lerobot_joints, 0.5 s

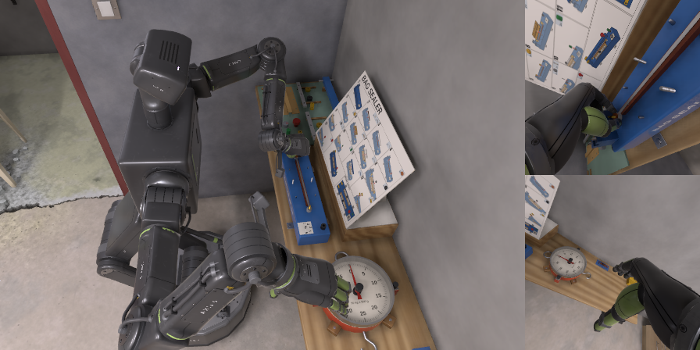R joints -9 99 62 93 97 -105 12, 342 -478 429, 0 0 -100, 100 0 0, 96, tips 15 -12 123, 21 106 124, 4 106 125, -13 107 122, -28 104 102. L joints 100 26 -117 124 52 -100 97, 424 158 72, -1 47 -88, -100 -8 -4, 2, tips 16 -36 125, 16 -61 126, 7 -44 67, -10 -42 59, -22 -40 54. Torso joints 425. Base. Camera 233 -730 1095, 5 62 -79, 100 -5 3
{"right_j1.pos": -9.3, "right_j2.pos": 99.3, "right_j3.pos": 62.4, "right_j4.pos": 93.2, "right_j5.pos": 97.5, "right_j6.pos": -105.1, "right_j7.pos": 11.7, "right_grip.pos": 100, "right_thumb_x.pos": 15.0, "right_thumb_y.pos": -12.0, "right_thumb_z.pos": 123.1, "right_index_x.pos": 21.1, "right_index_y.pos": 105.6, "right_index_z.pos": 124.2, "right_middle_x.pos": 4.0, "right_middle_y.pos": 106.3, "right_middle_z.pos": 125.3, "right_ring_x.pos": -12.5, "right_ring_y.pos": 106.7, "right_ring_z.pos": 121.6, "right_little_x.pos": -28.1, "right_little_y.pos": 104.4, "right_little_z.pos": 102.2, "left_j1.pos": 99.8, "left_j2.pos": 25.5, "left_j3.pos": -117.2, "left_j4.pos": 123.5, "left_j5.pos": 51.6, "left_j6.pos": -100.2, "left_j7.pos": 96.9, "left_grip.pos": 2, "left_thumb_x.pos": 16.4, "left_thumb_y.pos": -35.9, "left_thumb_z.pos": 124.9, "left_index_x.pos": 15.7, "left_index_y.pos": -61.3, "left_index_z.pos": 125.7, "left_middle_x.pos": 6.8, "left_middle_y.pos": -43.7, "left_middle_z.pos": 66.6, "left_ring_x.pos": -10.4, "left_ring_y.pos": -42.0, "left_ring_z.pos": 58.9, "left_little_x.pos": -21.5, "left_little_y.pos": -40.3, "left_little_z.pos": 54.0, "t1.pos": 424.7, "forward.pos": 0.0, "left.pos": 0.0, "turn_left.pos": 0.0}

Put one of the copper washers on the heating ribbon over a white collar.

{"right_j1.pos": -9.3, "right_j2.pos": 99.3, "right_j3.pos": 62.4, "right_j4.pos": 93.2, "right_j5.pos": 97.5, "right_j6.pos": -105.1, "right_j7.pos": 11.6, "right_grip.pos": 100, "right_thumb_x.pos": 14.9, "right_thumb_y.pos": -12.0, "right_thumb_z.pos": 123.1, "right_index_x.pos": 21.1, "right_index_y.pos": 105.6, "right_index_z.pos": 124.2, "right_middle_x.pos": 3.9, "right_middle_y.pos": 106.3, "right_middle_z.pos": 125.3, "right_ring_x.pos": -12.6, "right_ring_y.pos": 106.7, "right_ring_z.pos": 121.6, "right_little_x.pos": -28.2, "right_little_y.pos": 104.3, "right_little_z.pos": 102.2, "left_j1.pos": 99.8, "left_j2.pos": 25.6, "left_j3.pos": -117.2, "left_j4.pos": 123.6, "left_j5.pos": 51.6, "left_j6.pos": -100.2, "left_j7.pos": 96.9, "left_grip.pos": 15, "left_thumb_x.pos": 15.5, "left_thumb_y.pos": -26.5, "left_thumb_z.pos": 124.2, "left_index_x.pos": 15.5, "left_index_y.pos": -68.3, "left_index_z.pos": 125.0, "left_middle_x.pos": 6.8, "left_middle_y.pos": -44.2, "left_middle_z.pos": 69.1, "left_ring_x.pos": -10.4, "left_ring_y.pos": -41.5, "left_ring_z.pos": 60.4, "left_little_x.pos": -21.5, "left_little_y.pos": -39.8, "left_little_z.pos": 55.5, "t1.pos": 424.7, "forward.pos": -0.2, "left.pos": 0.0, "turn_left.pos": 0.0}
